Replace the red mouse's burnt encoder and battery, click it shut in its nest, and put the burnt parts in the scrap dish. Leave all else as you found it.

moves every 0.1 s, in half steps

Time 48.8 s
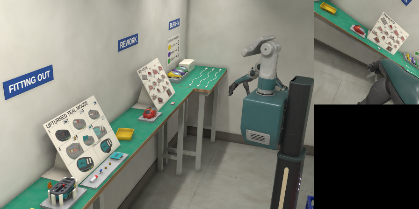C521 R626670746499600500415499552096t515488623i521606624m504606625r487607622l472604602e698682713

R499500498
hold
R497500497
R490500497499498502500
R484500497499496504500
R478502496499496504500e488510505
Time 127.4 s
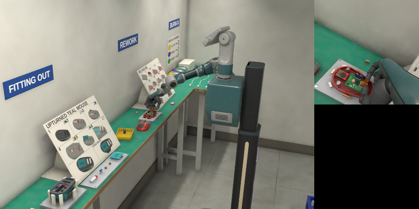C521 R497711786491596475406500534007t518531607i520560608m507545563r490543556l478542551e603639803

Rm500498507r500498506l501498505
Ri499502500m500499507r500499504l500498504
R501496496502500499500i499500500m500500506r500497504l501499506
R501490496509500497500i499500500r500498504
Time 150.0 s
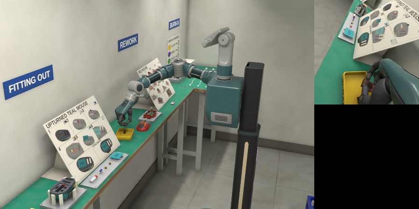C521 R461703705501600499435500424007t518532607i519562609m506545563r490543556l478542551e538637775

hold
R502498499
hold
hold
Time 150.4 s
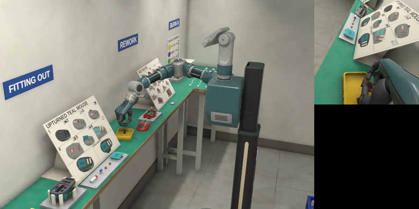C521 R461703705500600499436499424007t518532607i519562609m506545563r490543556l478542551e538636775

R502530499
R507558498
R507564498
R503550497e492522491
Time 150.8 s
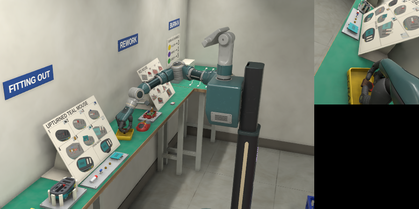C521 R462714706500600499435499424007t518532607i519562609m506545563r490543556l478542551e537641775

R501536496502500501500e492514493
R501524496
R502512499
hold
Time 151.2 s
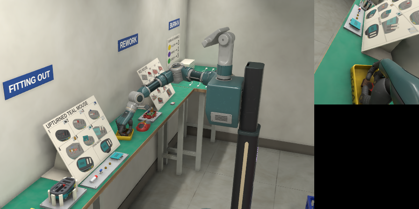C521 R462719705500600500435500424007t518532607i519562609m506545563r490543556l478542551e536644774

hold
hold
Rt503514493i502486492
Rt501505498i500495498
Rt499499500i499500500
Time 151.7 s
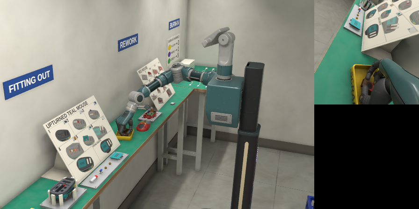C521 R462718706500600500435500424007t519532607i519562609m506545563r490543556l478542551e536644774

R501500496t499498500i499502500
Rt500498500i500503500
Rt500497501i500503500
Rt499494501i499506500m500499502r500499501l500499501
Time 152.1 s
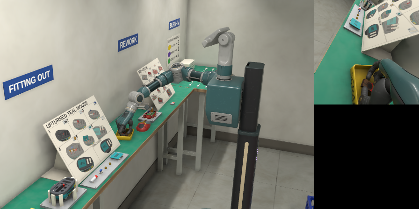C521 R462719705500600500435500424012t518528608i519565609m506545563r490543556l478542551e536644774

Rt498491499i498509499m500499505r500500503
Rm500498507r500499504l501498505
Rm500499507r500499503l501499503
Rt500499500m500500506r500498506l501499506
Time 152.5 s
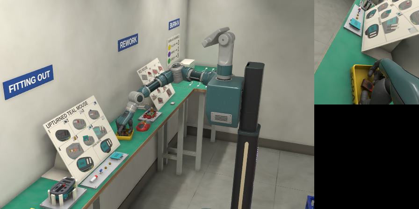C521 R462719705500600500435500424023t516520607i517573608m506543571r490542561l478540555e536644774

hold
R502496499r500498503l500499504
R502486499r500500502
R501472498r500500501
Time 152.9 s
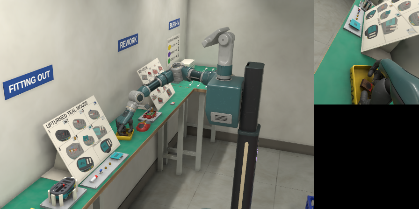C521 R462717705500600500435500424023t517520607i517573608m506544574r490540565l478539559e536643774

R501454498
R503442503
R516436524e526464524
R529436548501500502500
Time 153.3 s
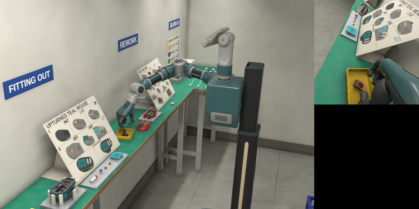C521 R464704709499600500435499424023t517520607i517573608m506544574r490540566l478539560e539637777

R543456571505498506500
R550482586505498506500
R552498591505498504500e575504556
R554500591505498504500e579502551
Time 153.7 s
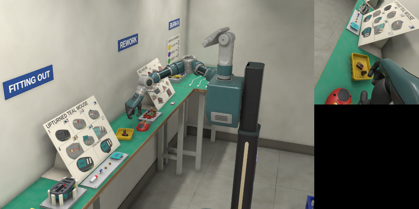C521 R474701728495600503436499423023t517520607i517573608m506544574r490540566l478539560e555635789

R554500591505498506500e586510548
R554502591505498506500e587514543
R554502591505498504500e585516536
R554500591505498504500e587514530
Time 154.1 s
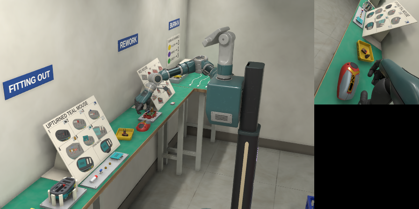C521 R486701749490599506438499422023t517520607i517573608m506544574r490540566l478539560e573637799

R554500591505498504500e587512524
R554502591505498506500e587510517
R554500591505498506500
R552498591505498506500
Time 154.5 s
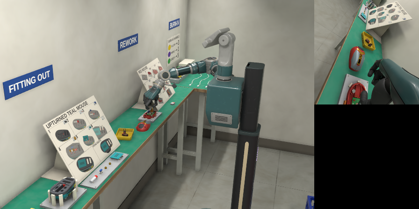C521 R497701769486599509439498421023t517520607i517573608m506544574r490540566l478539560e592639803

R552500591505498504500
R554502591505498504500
R554500591505498506500
R554502591505498506500
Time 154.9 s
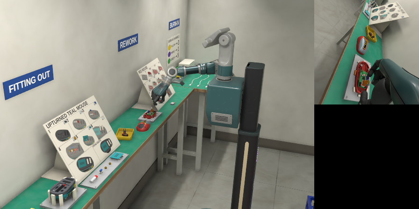C521 R508701789481597512440498420023t517520607i517573608m506544574r490540566l478539560e608643803

R554500591505498506500e550502494
R554500591505498504500e544498492
R552500591505500506500
R552502591505500506500
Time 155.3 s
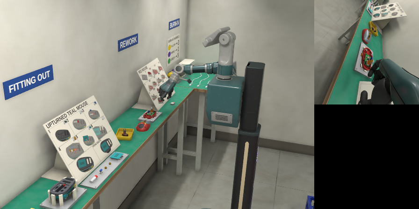C521 R519702810477596515441498420023t517520607i517573608m506544574r490540566l478539560e618643801

R554500591505498506500
R554502591505498506500
R552506591507498506500
R548514585505498504500
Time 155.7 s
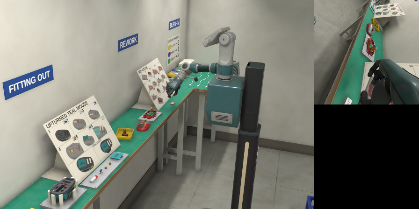C521 R529703828473595518442498419023t517520607i517573608m506544574r490540566l478539560e623644800

R534536560503500503500
R517552534
R507538512502500501500
hold
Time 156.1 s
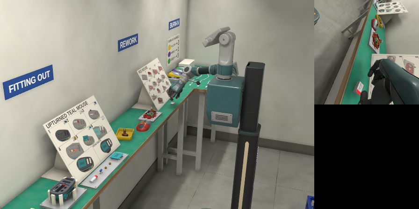C521 R534711837471594519442499419023t517520607i517573608m506544574r490540566l478539560e620645801

R501500496
hold
R500502500501500498500
R492514506496500493500
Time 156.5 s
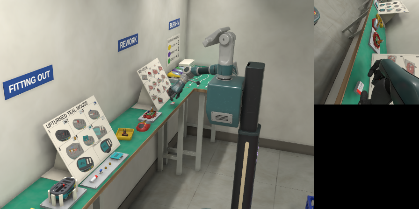C521 R534712838472594519442499419023t517520607i517573608m506544574r490540566l478539560e620645801

R483528514492500485500
R484534512
R490532505e463504506
R498516499500500500500
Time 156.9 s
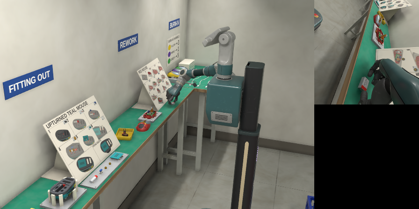C521 R531719840478596515442500418023t517520607i517573608m506544574r490540566l478539560e610646803

hold
hold
hold
Rt500503500i500497500
Rt500505500i500495500
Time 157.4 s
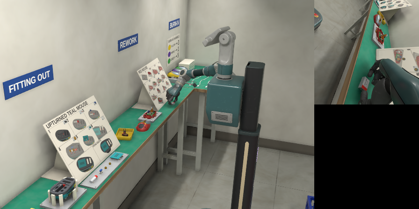C521 R531719840478596515442500418021t517522607i517572608m506544574r490540566l478539560e609646803

Ri500495500
Rt500503500i500495500
Ri501495500
Rt501502500i501495500
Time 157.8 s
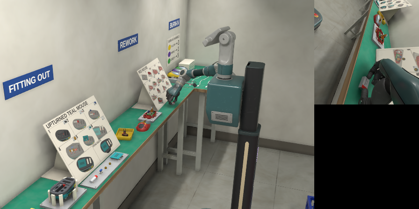C521 R531719840478596515442500418015t517525607i517566608m506544574r490540566l478539560e609646803

Rt500498499i500499499
Rt500502498i500497498m500500499r500500499l501501499
Rt500506497i501494497m500500497r500500497l501501497
Rt500508498i501493497
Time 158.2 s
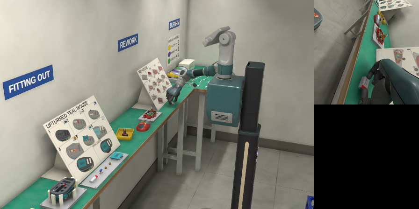C521 R531719840478596515442500418015t517525607i517566608m507544572r490540564l479540558e609646803

Rm500500497r500500497l501500497
Rt501508497i502491496m500500497r500500497
Rm500500497l500500498
R503492497m500500497r500500497l500500498
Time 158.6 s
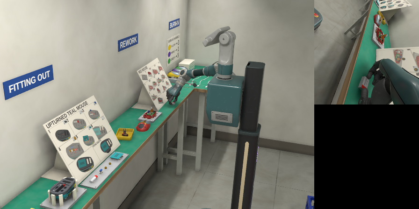C521 R531719840478596515442500418014t517526607i518566608m507544568r490540561l479540555e609646803

R506482495500502500500
R511470493m500500497r500501497l500501498
R515468492500500500500
R512490493t500507497m500500497r500501498l500501498
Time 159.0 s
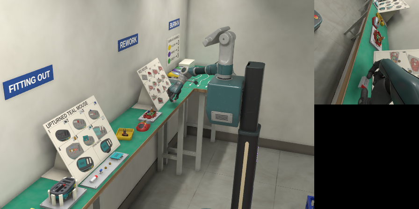C521 R533714839478596516442500419014t518526607i518566608m507544565r490541557l478541552e613645802

R510516495
R505528497
R501522498m500501499r500501499l500501499
R501512496
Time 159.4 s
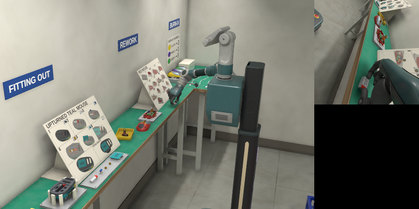C521 R534719839478596515442500419015t518526607i518566608m507544563r490542556l478541551e612645802

hold
hold
hold
Rt500504498i500495498
Rt501500500i500499500
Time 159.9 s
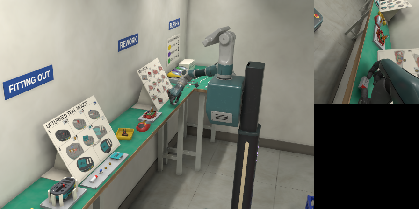C521 R534719839478596515442500419015t517526607i518566608m507545563r490542556l478542551e613646802

Rt500499500i500501500
Rt500498500i500502500
Rt499497500i500503500
Rt500496500i500503500
Rt499496500i499505500m500499505r500498503l500499501
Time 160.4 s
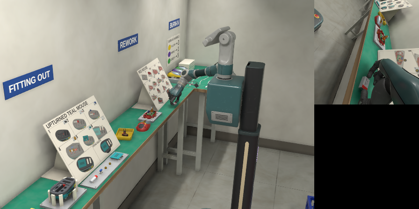C521 R534719839478596515442500419020t517523607i518569608m507545563r490542556l478542551e613646802

Rt500498500m500498507r500498506l501498505
Rm500499508r500499505l501499504
Rt500500499m500500506r500500503l501498504
R501486498m500501504r500500502l500499504
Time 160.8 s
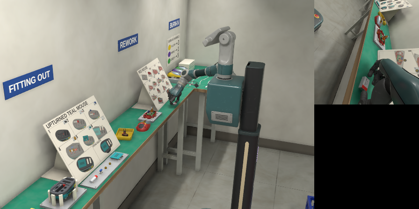C521 R534719839478596515442500419023t517520607i517573608m507543571r490540561l479540555e613646802

R502466499500498500500r500500502l500499504
R501458496498512499500m500500501r500500502
R499466496495536494500m500500501r500500502
R499478496494554492500r500500502
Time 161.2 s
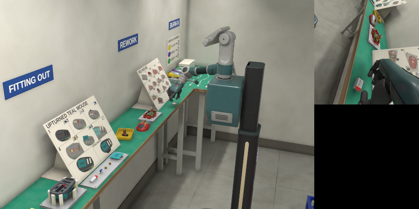C521 R534713839482597516433499426023t517520606i517573608m507544574r490540564l478539559e617644802

R499486496492564493500
R499494496491566495500
R499496496491566495500
R499496496488566497500e528504492
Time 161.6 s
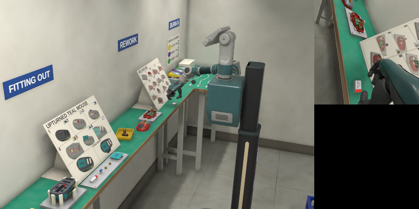C521 R534711839494599515406500465023t517520606i517573608m507544574r490540565l478539559e625644800

R499496496488566498500
R501496498490566499500
R501496496489566501500
R501496496489566503500
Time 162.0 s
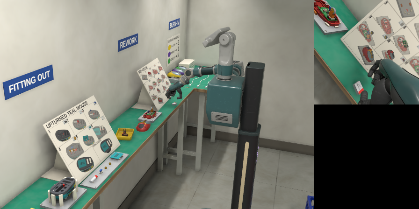C521 R534711838500600507401499513023t517520606i517573608m507544574r490540565l478539559e630644798

R501496496489566503500
R501496498491558503500
R501496498495546503500
R501498498497530503500
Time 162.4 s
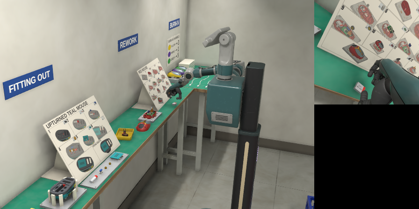C521 R534710838500600500415500552023t517520606i517573608m507544574r490540565l478539559e631643798

hold
R501498498500504500500
hold
R501498496
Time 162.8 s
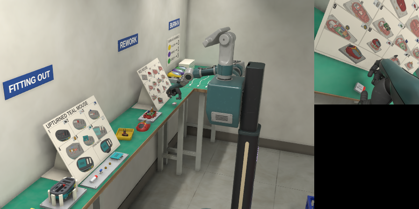C521 R534710838499600499418499557023t517520606i517573608m507544574r490540565l478539559e631643798

hold
R503512497500498500500t500505500i500494499
R504538495500496500500
R502550494500496500500
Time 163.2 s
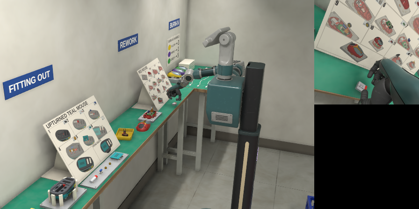C521 R534714838499600499417500556017t517524606i517569607m507544574r490540565l478539559e630644798

R501542496t500502500i500499500
R501524496t500499500i500498500
Ri500500501
R501500496500500500500t500499500i500499500
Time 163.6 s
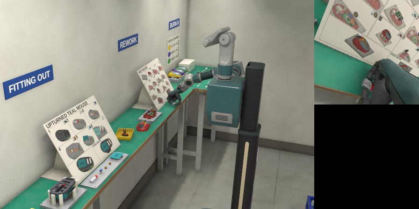C521 R534720837499600499417500555016t517524606i517567608m507544574r490540565l478539559e629644798

Rt501502500i500501500
hold
Rt501504500i501495500
Rt500505500
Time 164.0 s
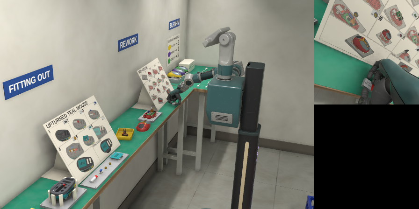C521 R534720837499600499417500555013t518527606i518566608m507544574r490540565l478539559e629644798

hold
Ri500495500
Rt500498500i500499500
Rt500500499i500497498m500500499
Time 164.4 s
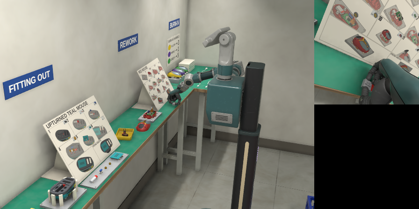C521 R534720837499600499417500555008t517530607i518562608m507544574r490540565l478539559e629644798

Rt500505498i501495497m500500497r500500497l501501498
Rt500507497i501494497
Rm500500497r500500497l501501497
Rt501507497i502491496m500500497r500500497
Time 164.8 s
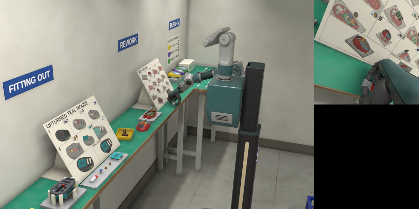C521 R534720837499600499417500555007t517531606i518562608m507544571r490540563l479540557e629644798

R501496498m500500497l500500498
R501488498m500500497r500500497l500500498
R500478500
R501468498i501491496m500500497r500501497l500501498
